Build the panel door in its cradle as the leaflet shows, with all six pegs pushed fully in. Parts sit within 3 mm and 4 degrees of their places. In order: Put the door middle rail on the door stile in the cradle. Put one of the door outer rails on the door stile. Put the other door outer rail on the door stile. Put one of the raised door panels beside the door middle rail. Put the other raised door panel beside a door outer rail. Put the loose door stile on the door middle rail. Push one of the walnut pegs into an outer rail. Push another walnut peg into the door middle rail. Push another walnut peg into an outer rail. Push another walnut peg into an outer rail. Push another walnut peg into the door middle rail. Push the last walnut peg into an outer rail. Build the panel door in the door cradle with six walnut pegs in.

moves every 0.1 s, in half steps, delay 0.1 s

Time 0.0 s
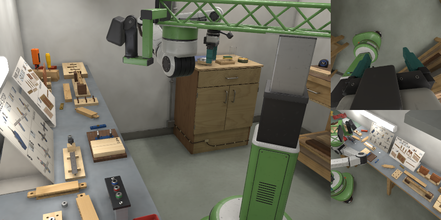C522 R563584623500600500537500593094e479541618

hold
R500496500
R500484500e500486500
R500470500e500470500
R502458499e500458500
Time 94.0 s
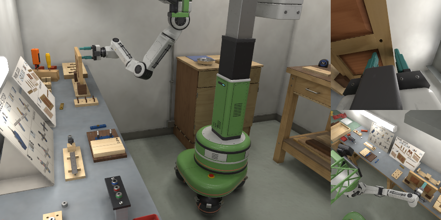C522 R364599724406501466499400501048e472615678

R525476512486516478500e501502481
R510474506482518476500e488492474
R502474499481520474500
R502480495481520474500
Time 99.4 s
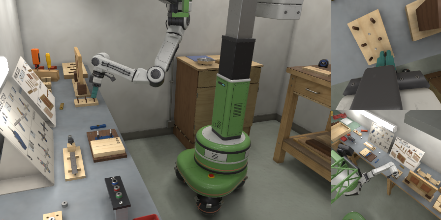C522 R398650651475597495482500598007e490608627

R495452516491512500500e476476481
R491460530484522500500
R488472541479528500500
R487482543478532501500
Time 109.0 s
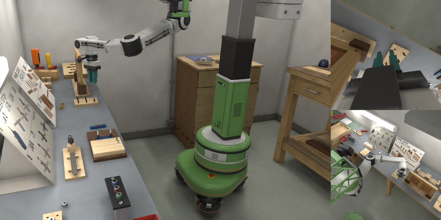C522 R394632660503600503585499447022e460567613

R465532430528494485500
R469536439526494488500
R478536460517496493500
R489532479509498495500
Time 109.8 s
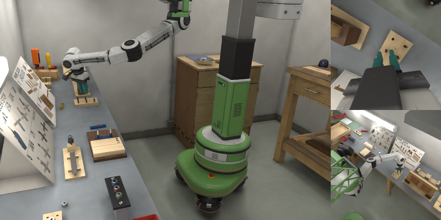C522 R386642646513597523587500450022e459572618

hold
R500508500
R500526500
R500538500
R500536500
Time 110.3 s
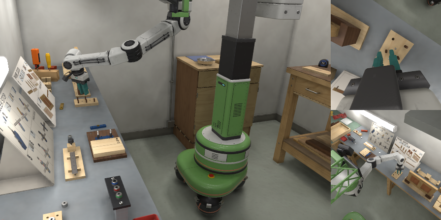C522 R386646646513597522587500450022e459574619

R500524500
R501512502
hold
hold
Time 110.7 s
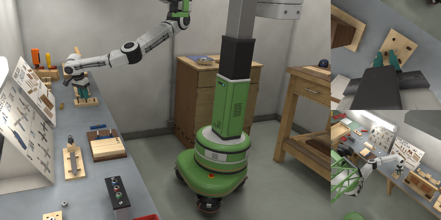C522 R386650646513597522587500450022e459576620

R499498498500500500478
hold
hold
hold
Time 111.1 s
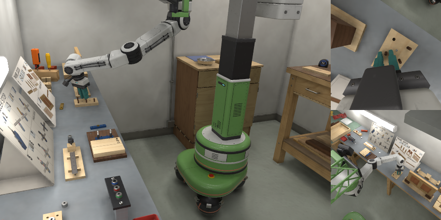C522 R386650646513597522587500450009e458576620

hold
hold
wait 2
R501480502e505486488
R501460506499502503500e507480480
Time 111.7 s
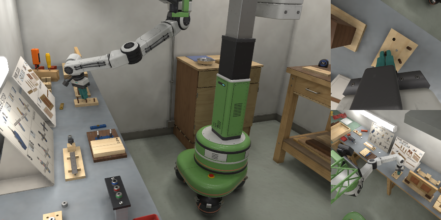C522 R386650646513597522587500450006e459575620

R503448519499506514500e523484467
R508448536497510524500
R513456545497512531500
R514468551496514534500
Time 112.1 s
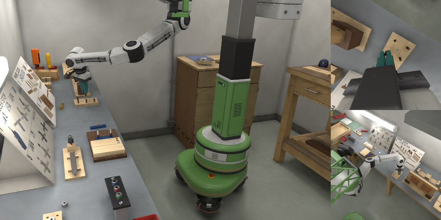C522 R387640650504598521584507447006e463573614

R512474552494514535500
R511474553493514533500
R509476554491514534500
R506480553491512534500e518500488
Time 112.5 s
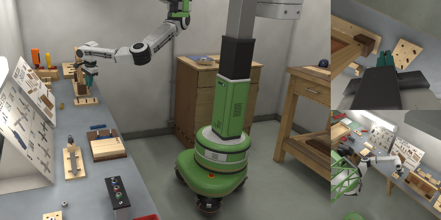C522 R390634661481597517574525438006e471574608

R504482554490512535500
R504482554489512533500
R503484555486512533500
R500488555483512532500
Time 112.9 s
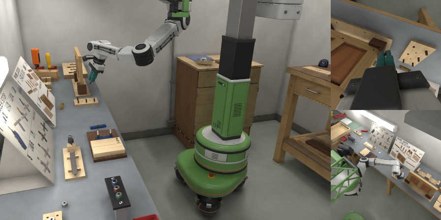C522 R391630674456589512558538428006e474575607

R496490556481510533500
R495494557480508531500
R492496557479508532500
R489500556478508530500
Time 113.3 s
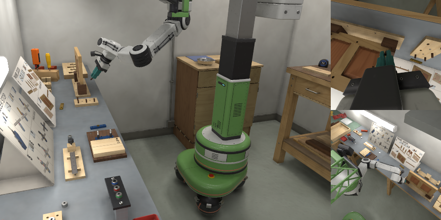C522 R390628686437578505543540419006e469578612

R487502555475504529500
R485506556474502528500
R482510555472502529500
R480514552471500527500
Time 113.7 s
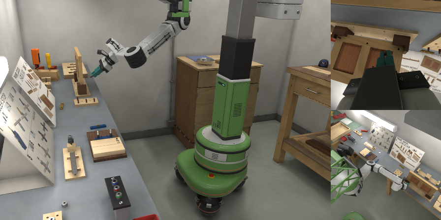C522 R387629697422563495532533411006e460582624

R477518549469496523500
R473522547468496522500
R470524546468494522500
R469526544468492520500
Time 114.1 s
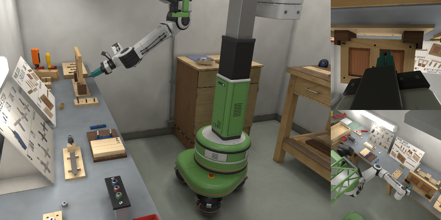C522 R382633708413545481530518406006e451587641

R466526539469492519500
R463524532472492515500
R462518518481494510500
R466512505489496506500
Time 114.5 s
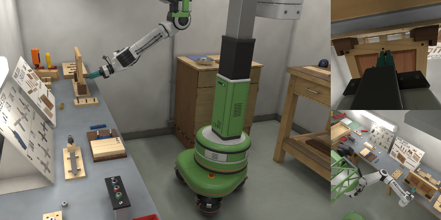C522 R375638716409528468534502406006e446589659

R478504498
hold
hold
hold
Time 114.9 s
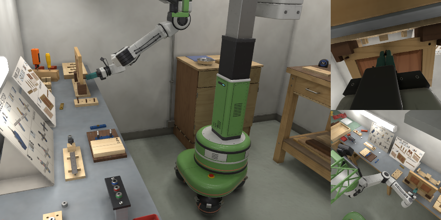C522 R371639716409526466535500406006e446589661

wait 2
R494498497
R485498494
R485498492
R488498495
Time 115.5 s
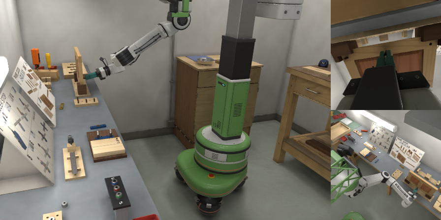C522 R369639715409526466535500406006e445589661

R488498495
R486498496
R486498496
R488498495
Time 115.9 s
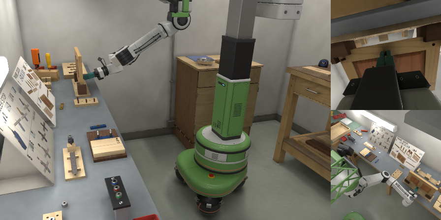C522 R366639714409526466535500406006e445588661

R491500496
R495500498
hold
hold
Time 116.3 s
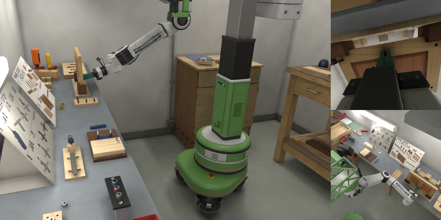C522 R365639714410526466535500406006e445588661

R497498499500502500510
hold
hold
hold
R500500500
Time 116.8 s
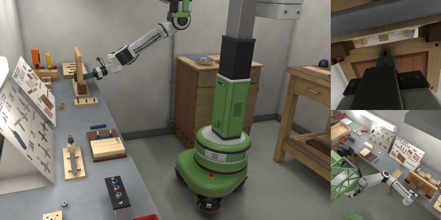C522 R365639714409526467534500406012e445588661

hold
hold
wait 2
R520496507
R540492510501498497500
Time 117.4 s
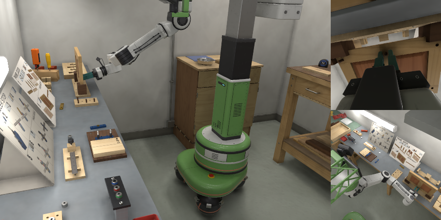C522 R366639714409526467534500406016e445588661

R555488497507494492500
R560484477514488488506
R556484456520484482500
R545484444524482478500
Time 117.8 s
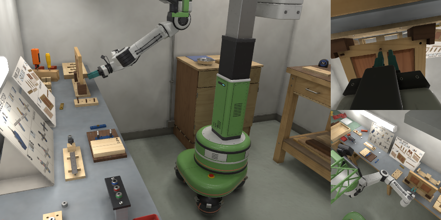C522 R378636710414537464541505409016e448589653

R537486439526482477500
R535488438524480478500
R530488438524480478500
R528488437526480477500
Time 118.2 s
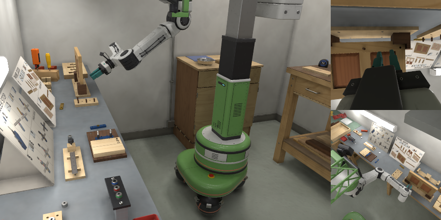C522 R385633697427557462554513417022e454590640

R524490439526482477500
R520494441526482477500
R517496443527482479500
R512496443527482479500
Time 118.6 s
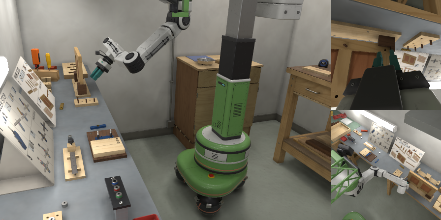C522 R390632685443575466567518428022e462591630

R508496443526482477500
R506498444526482477500
R503500446525482479500
R498500446525482479500
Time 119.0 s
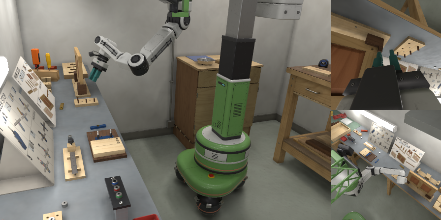C522 R391631673461589475579519441022e468592625

R494502447527482479500
R490504448527482479500
R486506449527482479500
R481506449528482480500
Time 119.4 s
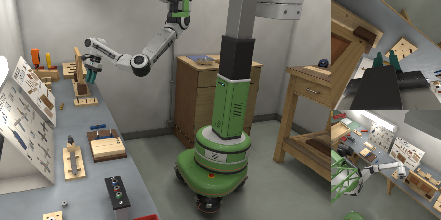C522 R389632662478597490588515456022e470592623

R478508451528482480500
R474510453528482480500
R470510453526482481500
R467512452526482481500
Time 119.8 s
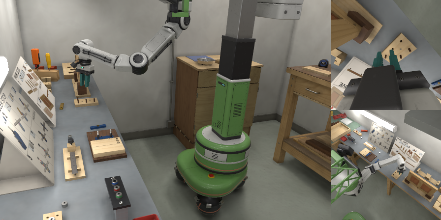C522 R384634653492599506595510469022e467590623

R467518456524484482500
R467524461523486483500
R478528471517490489500
R487528484509494495500
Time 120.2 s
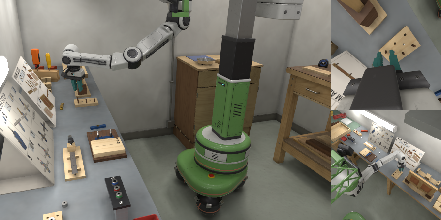C522 R377639643504597524598501481022e457582627

R495520491502496499500
hold
hold
R500500500500500500500
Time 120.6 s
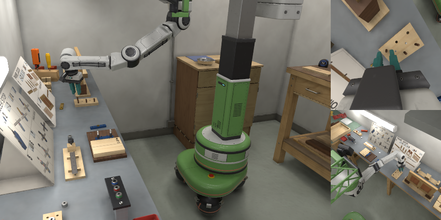C522 R376642642504597525599500483022e456582628

hold
hold
R500516500
R500534500
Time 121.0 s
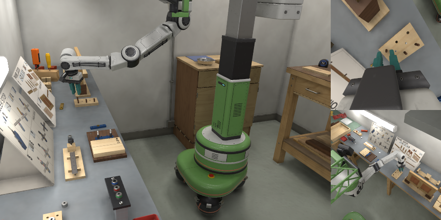C522 R376643642504597525599500483022e456582628

R501540502
R501532502
R500520500
hold
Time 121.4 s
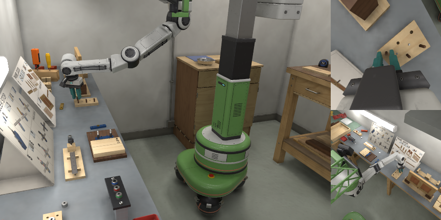C522 R376650642504597526599500483022e456584630

hold
R500498500500500500478
hold
hold
hold
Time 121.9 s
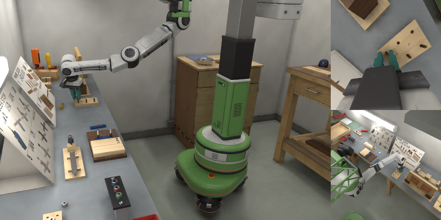C522 R376650642504597526599500483010e455583631

hold
hold
hold
hold
R501480502
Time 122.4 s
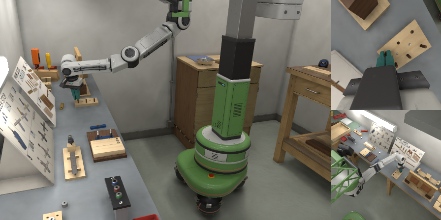C522 R376650642504597525599500483007e455583631

R504462503498502501500
R511458512490506507500
R520468524484512516500
R524482532476516520500
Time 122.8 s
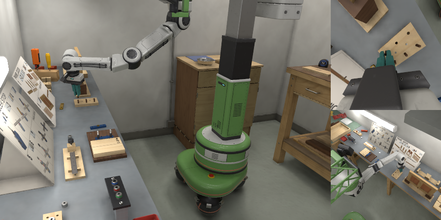C522 R378643645499598519598505478007e461587627

R525494534475518521500
R524500537475518521500e541530487
R523500533476518522500e539526488
R523500533475518521500e535522493
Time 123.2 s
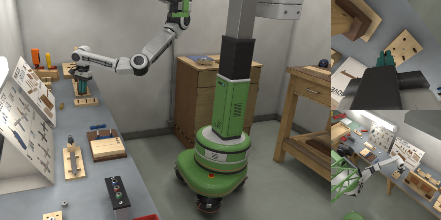C522 R383642652485599501592515464007e470593624

R521500534475518521500
R518500533475518521500
R517500532475518521500
R515498533473518521500
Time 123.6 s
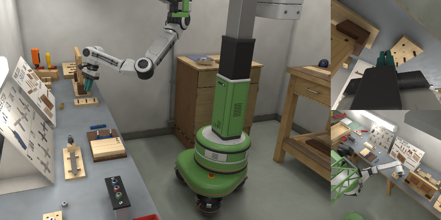C522 R387642659468594487583521449007e476597623

R514500531474516523500
R513498532476516522500
R510498531475518521500
R508498532473518521500
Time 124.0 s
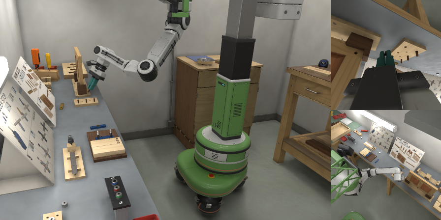C522 R390642665451584475572523435007e479599623

R507498530473516521500
R505496529473516521500
R503496530473516521500
R500496530474516523500
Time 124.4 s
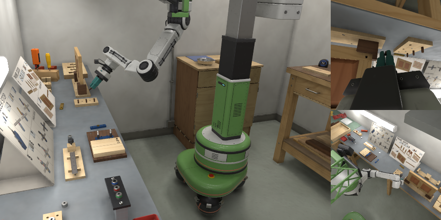C522 R391641672435569467560519423007e479599623

R498496530474516523500
R496496530473516521500
R495496528473516521500
R492496527473516521500
